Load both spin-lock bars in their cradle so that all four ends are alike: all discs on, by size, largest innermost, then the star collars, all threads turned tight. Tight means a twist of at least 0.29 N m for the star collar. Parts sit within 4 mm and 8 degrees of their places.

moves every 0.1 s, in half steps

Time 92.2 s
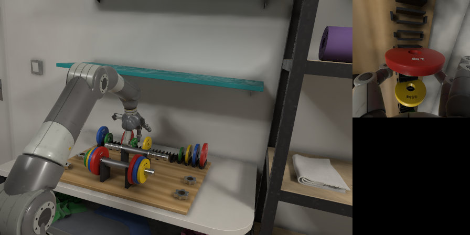C514 R459617562508596526530473591069t500452676i530622660m500545678r470625657e438529449

Rt500512500m500488500
Rt500505500i500502498m500491499r500499501
Rt500516497i500499501m500472493r500494505
Rt500528492i500496504m500455484r500493506
Rt500532491i500493506m500452482r500492506
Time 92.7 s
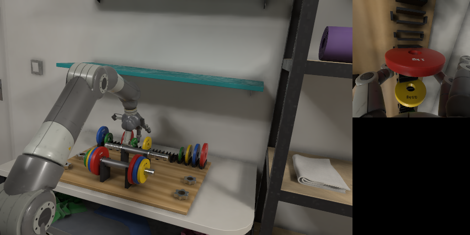C514 R459617562508596526530473591064t500455676i530618662m500542678r470619662e438529449

Rt500534490i500492506m500450481r500492506
Ri500492506r500492506
Rt500533491i500493505r500492505
R498496501i500494504r500492505
Rr500492505
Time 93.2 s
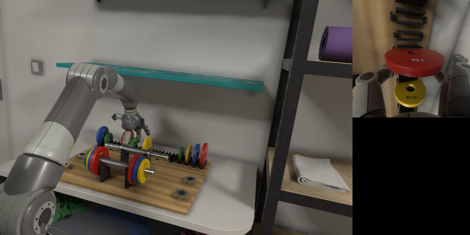C514 R459617562508596526530472591064t500455676i530609670m500543678r470608669e438529449

Rr500492505
Ri500497502r500492504
Rr500493503
R501492497508500497500r500495502
R501484497522500492500r500496502
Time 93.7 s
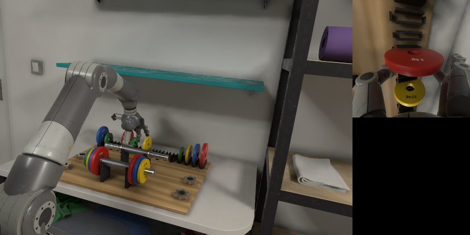C514 R459617562510595531530468590064t500455676i530604672m500543678r470596675e437527448

R498478494529500490500i500501499
R499476496534500489500
R502470492526500492500i500500499
R506456481515500494500i500497501
R516450463504500499500i500495502
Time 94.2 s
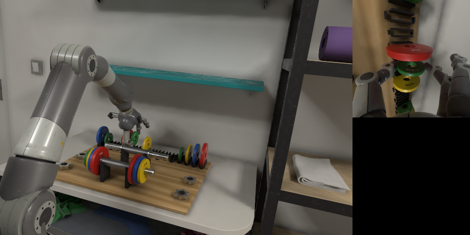C514 R460607559517584551526446580064t500455676i530603673m500543678r470594676e433515434

R529448439497500502500i500494503
R537452423492500503500i500494503
R542456420492500503500i500494503
R544462419492500503500
R548466418492500503500
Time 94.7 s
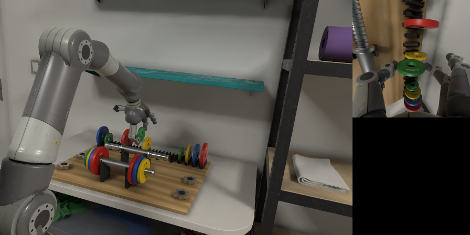C514 R470596540515587547527450583064t500455676i530595676m500543678r470594677e435506417

R550470417492500503500
R551476419491500501500
R553482418489500502500
R551488416491500504500
R553492415492500503500
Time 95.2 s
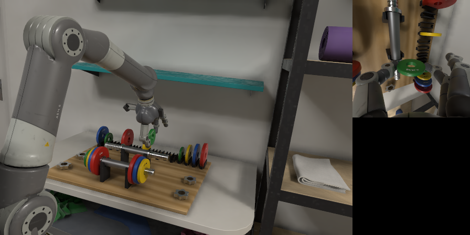C514 R485590515513590541528457586064t500455676i530594677m500543678r470594677e435501402

R553498415492500503500
R549504416492500503500
R546510412492500503500
R541518411492502503500
R535526413491502501500
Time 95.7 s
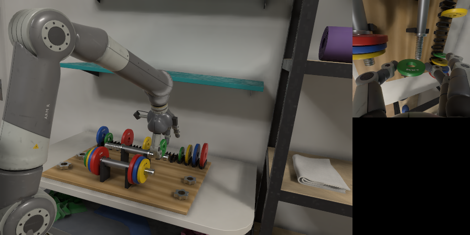C514 R497593493511593536529462588064t500455676i530594677m500543678r470594677e433499392

R523534414489500502500
R510542413491500504500
R502544418491500504500
R493542430489500502500
R483534451
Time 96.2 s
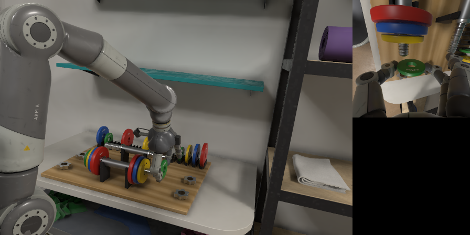C514 R499606469509596528530471591064t500455676i530594677m500543678r470594677e430498386

R475520478496500501500
R477508494
R488502501
R497498499
hold
hold
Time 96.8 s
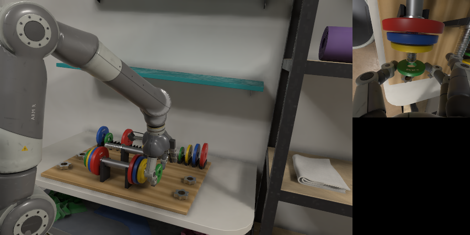C514 R495607467509596527530472591064t500455676i530594677m500543678r470594677e428498384

hold
hold
hold
R500500500
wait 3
R489498502
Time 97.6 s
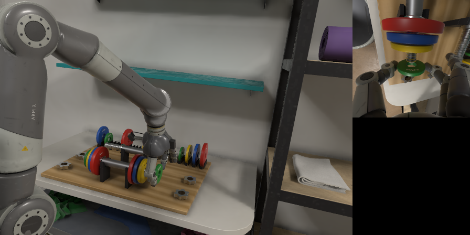C514 R495608467509596527530472591064t500455676i530594677m500543678r470594677e428498385

R480498506
R470498509
R464498511
R465498512
R471500510t500525494m500461488
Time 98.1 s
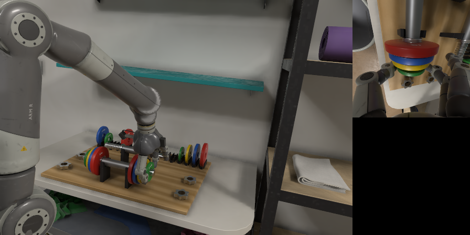C514 R487608470509596527530472591064t500455676i530594677m500543678r470594677e425498382

R482500505t500509499m500486498
R489498502t500499500m500501500
Rt500498500m500502500
Rt500497500m500503500
Rt500496500m500503500
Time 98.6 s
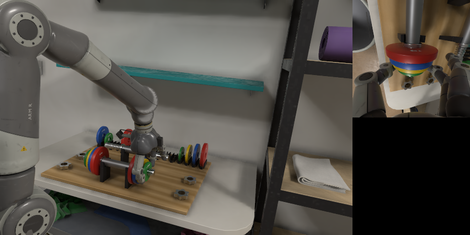C514 R485608471509596527530472591070t500452676i530594677m500546678r470594677e424498382

Rt500490500i500515492m500510500r500515492
R497500502i500522487m500510500r500517491
Rt500488501i500526483m500500499r500526483
R502502499t500502501i500512491m500481498r500514491
Rt500517499i500498501m500462493r500501499
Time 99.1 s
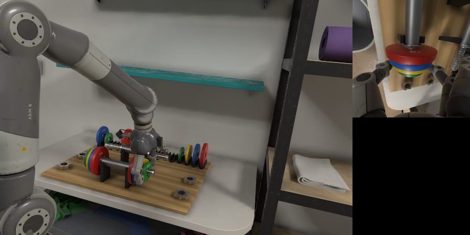C514 R484608471509596527530472591077t500443677i530619662m500543677r470620661e424498382

Rt500529497i500492506m500451485r500493505
R498498497t500499499i500507494m500515501r500506494
R500482490t500489499m500526501
R506462484t500499499m500517501
R532460500506500498500t500495500m500511500r500504497
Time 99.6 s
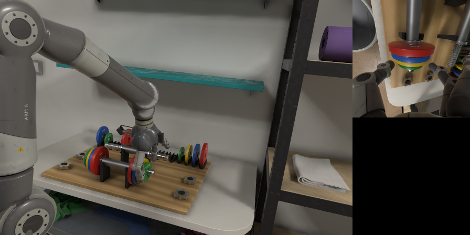C514 R486602469509596528529471591089t500445676i530624658m500557678r470624657e423498380

R560474524512500496500t500496500m500502500
R578486546514500495500t500487500m500509500
R581490561515500494500t500496500m500501500
R578494570515502494500t500490500m500507500
R570496578514500495500t500497500m500501500
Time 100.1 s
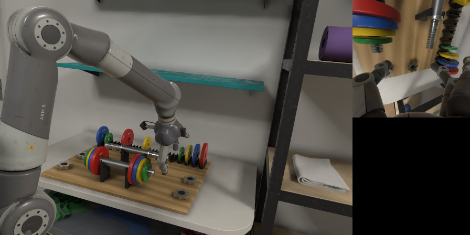C514 R505599483512591538529460587103t500437676i530624657m500562678r470625657e433499390

R566498581514500495500t500489500m500509500
R566502581512500496500t500489500m500510500
R566506581511500495500t500491500
R566512581511502495500e561528553
R566516581509500496500
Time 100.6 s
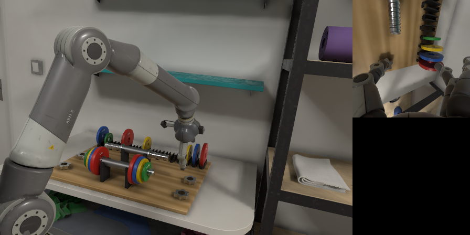C514 R525600508515587547527450582126t500425676i530624657m500574679r470625657e448505407

R567518580508500497500
R564518579508500497500
R562518576508500497500
R550516562
R536512546505500497500
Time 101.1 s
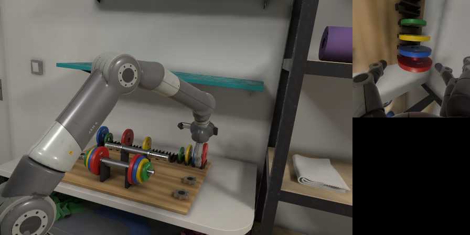C514 R541605526516585550527447581127t500424676i530624657m500574679r470625657e464518422

R517504525
R506500508
hold
hold
hold
hold
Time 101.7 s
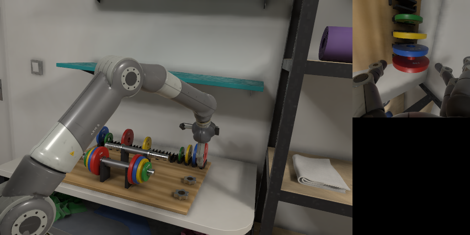C514 R543605529517584552526445580127t500424676i530624657m500574679r470625657e466520424

R502514511495502503500
R506530520491502504500
R509534523489500502500
R507526517489500502500t500505500m500497500
R502514511t500513500m500489500
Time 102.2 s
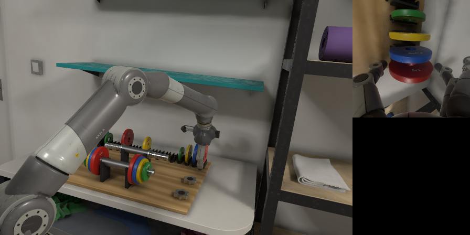C514 R544612533515588545528453584125t500425676i530624657m500573679r470625657e469527432

R502508506
Rm500489500
Rt500493500m500489500
Rt500494500m500501500
Rt500509501i500497503m500484500r500497503
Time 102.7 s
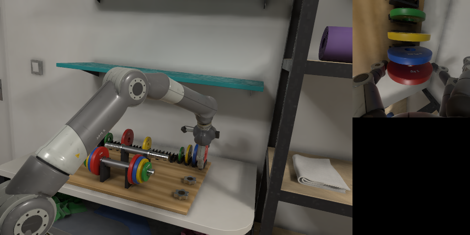C514 R545613534515588545528453584110t500428676i530624657m500561679r470625657e469528433

Rt500525501i500495505m500464496r500493506
Rt500535499i500493506m500449490r500493506
R499498498i500492506r500492506
R500476500511500498500t500537496i500492506m500447487r500492506
R499454498517500496500i500492506r500492506
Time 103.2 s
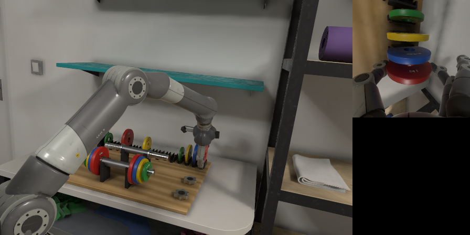C514 R545611534515586548528449582102t500431676i530614666m500557678r470614666e469527431

R496436483509500496500t500539496i500492505r500492505
R488434465497500499500i500492505m500450488r500492505
R479458437489500502500i500492505r500492505
R469482417485500506500i500492505r500492505
R456498411483500507500
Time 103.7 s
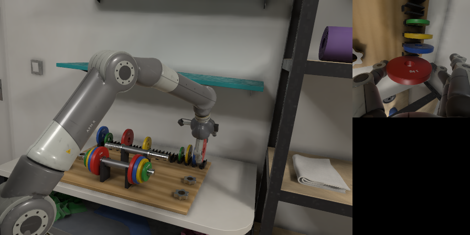C514 R539602519514589543528454584102t500432676i530601674m500557678r470601674e462517422

R444502419480500506500
R426508435480500506500
R414512452480500506500
R409514470480498506500
R414514484483500507500
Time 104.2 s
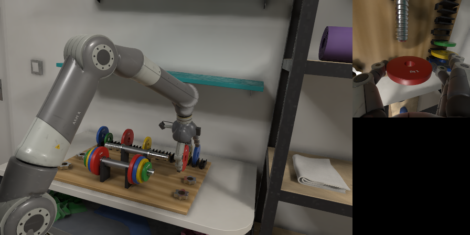C514 R520606505510595530530469590102t500432676i530599675m500557678r470599675e450509415

R429508496486500505500
R449500504
R473494504497500502500
hold
R500494500498500501500
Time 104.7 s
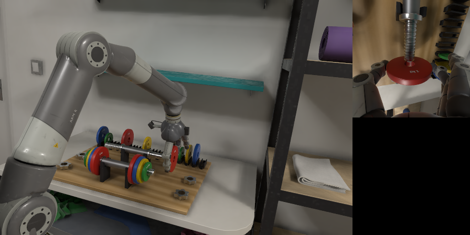C514 R508608505508597523531475592102t500432676i530599675m500557678r470599675e446507415

hold
hold
hold
R488492501
R478492503
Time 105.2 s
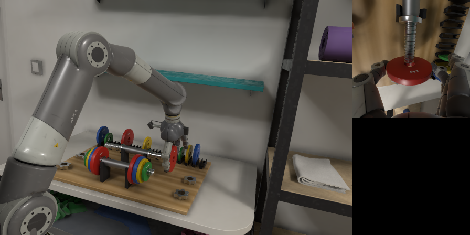C514 R506608506507597523531476592102t500432676i530599675m500557678r470599675e446507415

R473492507
R471494508
R461494510
R450492515
R446494517
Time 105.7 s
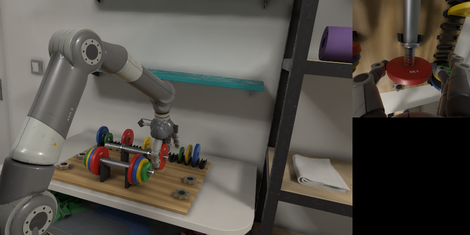C514 R496608509507597523531476592102t500432676i530599675m500557678r470599675e442506414

R450494515
R457494512
R466498511t500529499m500461493
R480498506t500510501m500486500
R489498502t500499500m500501500
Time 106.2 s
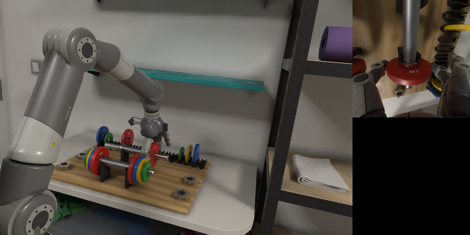C514 R487608512508597523531476592103t500430676i530599675m500557678r470599675e439505414

R494498502t500499500m500502500
Rt500498500m500503500
Rt500497500m500504500
Rt500492501i500512493m500514500r500512492
Rt500491500i500515491r500519488
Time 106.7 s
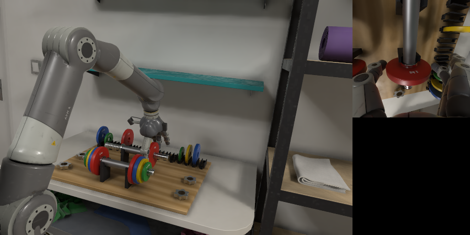C514 R486607512508597523530476592116t500425676i530602674m500564679r470602674e439505414

Rt500495500i500514491r500519487
R501498497t500501500i500516487m500504499r500515488
R504480492
R504460488502500499500i500508493
R481450504506500498500t500501500m500499500
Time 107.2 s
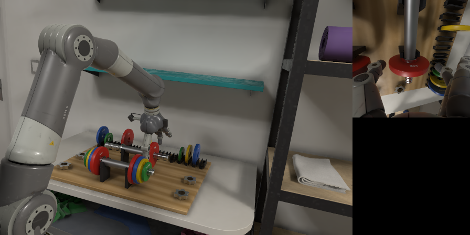C514 R486602511508597524530474592129t500422676i530622660m500574678r470620661e438504412

R454452529512500496500t500503500i500502498m500494501r500503497
R443458554514500495500t500502500i500503497m500501500r500505496
R444462570515500494500m500502500r500503497
R451468580515500494500i500505496r500505496
R454476585514500495500r500505496
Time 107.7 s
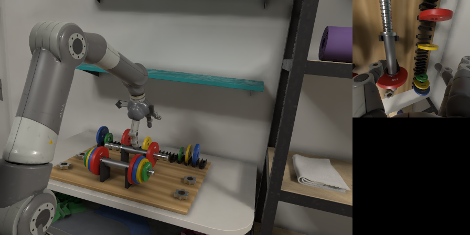C514 R473591526512593536529462588127t500424676i530622659m500573678r470621661e433503411

R455490589517500496500i500503497
R452504586517498496500r500502498
R447524578514498495500
R444540570514500495500
R444552563512500496500
